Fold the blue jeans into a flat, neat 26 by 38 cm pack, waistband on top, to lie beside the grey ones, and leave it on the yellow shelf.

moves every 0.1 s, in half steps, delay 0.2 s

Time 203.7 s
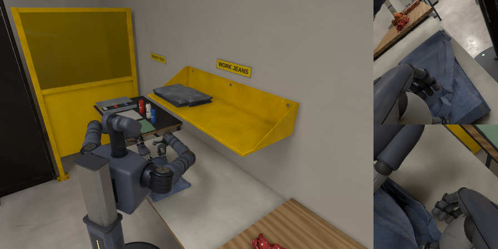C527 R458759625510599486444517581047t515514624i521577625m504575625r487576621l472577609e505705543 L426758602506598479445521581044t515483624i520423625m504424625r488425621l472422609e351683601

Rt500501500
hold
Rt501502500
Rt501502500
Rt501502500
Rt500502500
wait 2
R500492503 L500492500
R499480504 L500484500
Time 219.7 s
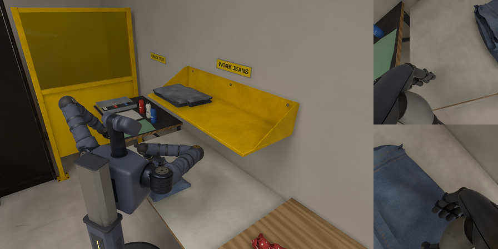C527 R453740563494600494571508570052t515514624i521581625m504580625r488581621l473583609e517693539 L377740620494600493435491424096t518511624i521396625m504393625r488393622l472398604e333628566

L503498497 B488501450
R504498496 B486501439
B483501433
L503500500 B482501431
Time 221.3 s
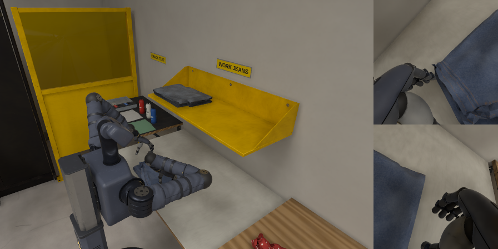C527 R474740529492600497593508535052t515514624i521581625m504580625r488581621l473583609e523693482 L428740612492600496410491457096t515512623i521396625m504394625r488393622l473399604e366628581

hold
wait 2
Re500494500 Le510492507
R500502500e500490497 L500502500e517486511
Re500488497 Le520484513
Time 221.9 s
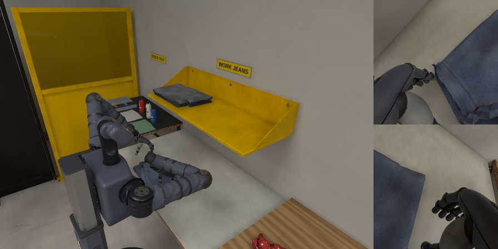C527 R474740529492600497593508535052t515514624i521581625m504580625r488581621l473583609e523693482 L428740612492600496410491457096t515512623i521396625m504394625r488393622l473399604e366628581

Re500490497 Le519486515
Re500488497 Le522482515
Re500484497 Le525482517
Re498482496 Le528480520
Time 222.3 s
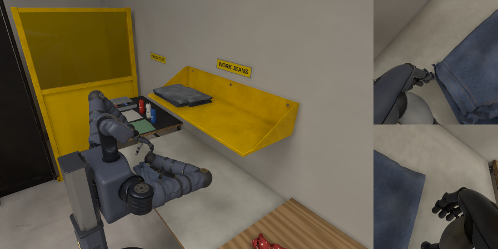C527 R474740529492600497593508535052t515514624i521581625m504580625r488581621l473583609e523691482 L428740612492600496410491457096t515512623i521396625m504394625r488393622l473399604e370625583

Re498482496 Le530480520
Re497482497 Le530482520
Re497480497 Le529484522
Re497478497 Le529484522
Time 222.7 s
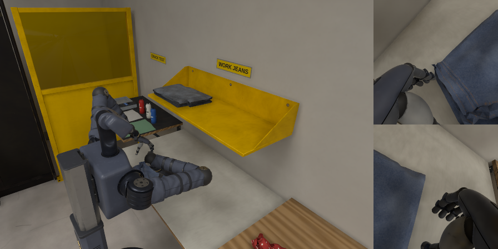C527 R474740529492600497593509535052t515514624i521581625m504580625r488581621l473583609e523687481 L428740612492600496410491457096t515512623i521396625m504394625r488393622l473399604e375620587

Re497480497 Le528486520
Re496482496 Le525488520
Re496480496 Le525490520
Re496478496 Le523490519
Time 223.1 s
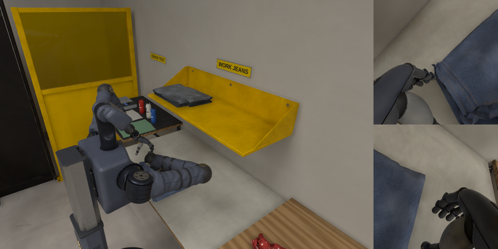C527 R474740529492600497593508535052t515514624i521581625m504580625r488581621l473583609e522683480 L428740612492600496410491457096t515512623i521396625m504394625r488393622l473399604e381617592

Re496480496 Le521492519
Re494478497 Le519492518
Re494478497 Le519492518
Re494478497 Le518494516
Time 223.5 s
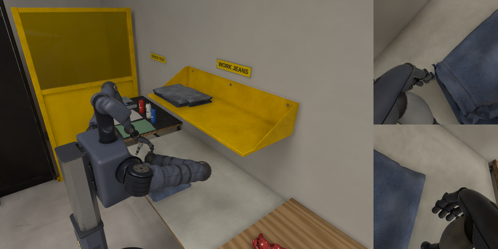C527 R474740529492600497593508535052t515514624i521581625m504580625r488581621l473583609e521677480 L428740612492600496410491457096t515512623i521396625m504394625r488393622l473399604e387614597

Re494478497 Le518494513
Re494478497 L500498500e516494512
R500498500e494480497 Le515494511
Re494484497 Le510496510
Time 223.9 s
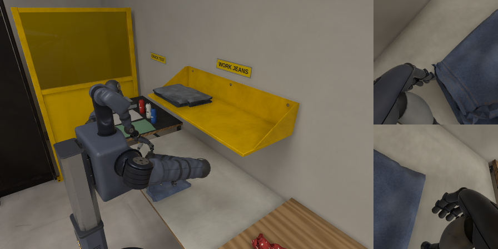C527 R474740529492600497593508535052t515514624i521581625m504580625r488581621l473583609e520672479 L428740612492600496410491457096t515512623i521396625m504394625r488393622l473399604e391613600

Re496488499 Le507498507
R500498500
Re499494499 Le503498503
hold
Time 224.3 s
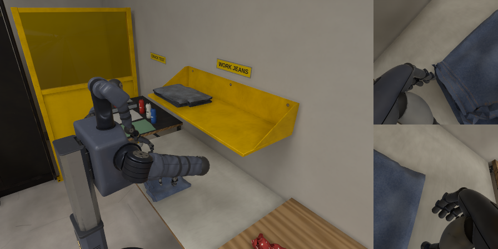C527 R474740529492600497593509535052t515514624i521581625m504580625r488581621l473583609e519669479 L428740612492600496410491457096t515512623i521396625m504394625r488393622l473399604e393613602

hold
hold
hold
hold
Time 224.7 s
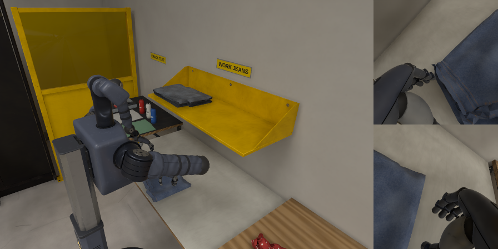C527 R474740529492600497593508535052t515514624i521581625m504580625r488581621l473583609e518669479 L428740612492600496410491457096t515512623i521396625m504394625r488393622l473399604e393613602

hold
L499496501500498500500
L495492509500490497500
L489486517500482494500
L483480525498474493500e450494500
L477476531497466489500e435494500
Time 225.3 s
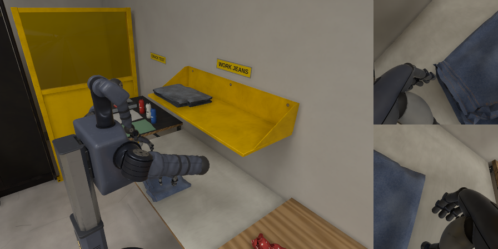C527 R474740529492600497593509535052t515514624i521581625m504580625r488581621l473583609e518669479 L427739613493600496412492454096t515512623i521396625m504394625r488393622l473399604e392612602

L473474532495458485500e428496496
L470474529492450482500e420500492
L470476527488446481500e408506488
L474480522486444476500e405516485
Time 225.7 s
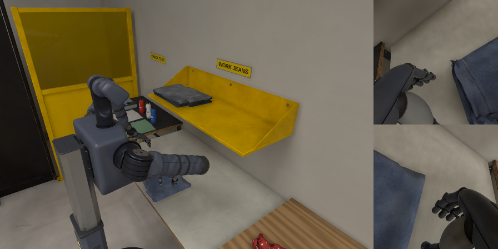C527 R474740529492600497593509535052t515514624i521581625m504580625r488581621l473583609e518669479 L423734619503600493425497434096t515512623i521396625m504394625r488393622l473399604e380611601

L478484521485442472500e400530481
L484486523487440469500e403544478
L491488530490440469500e408558475
L495496528492440471500e418574473
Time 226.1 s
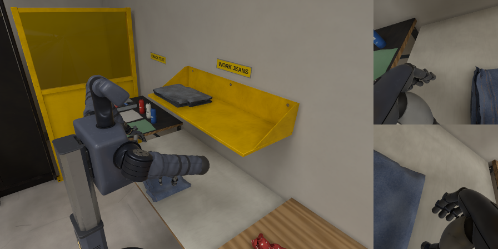C527 R474740529492600497593509535052t515514624i521581625m504580625r488581621l473583609e518669479 L418730624524596489459499409096t515512623i521396625m504394625r488393622l473399604e359614598

L501504523489442474500e428586472
L506516514486448479500e444598472
L513524507484452485500e462608473
L514530499480456492500e478606477
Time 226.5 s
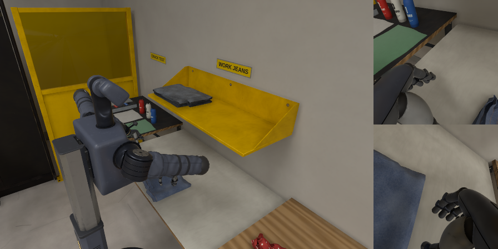C527 R474740529492600497593509535052t515514624i521581625m504580625r488581621l473583609e518669479 L418728630548588498502496400096t515512623i521396625m504394625r488393622l473399604e341629593

L518534492479462502500e496606480
L516538485478470512500e511604483
L513536480475478518500e521592486
L508528477477484522500e528576490
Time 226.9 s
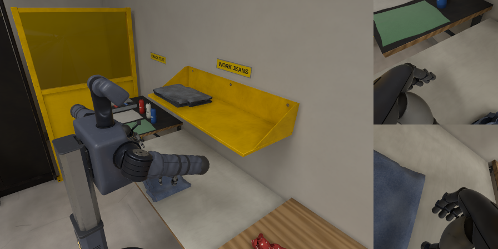C527 R474740529492600497593508535052t515514624i521581625m504580625r488581621l473583609e518669479 L422736630552585502537480409096t515512623i521396625m504394625r488393622l473399604e337658587

L503522473478490523500e529562492
L502518472477496522500e530550495
L503512473478498518500e528540496
L503508476482500516500e525534496
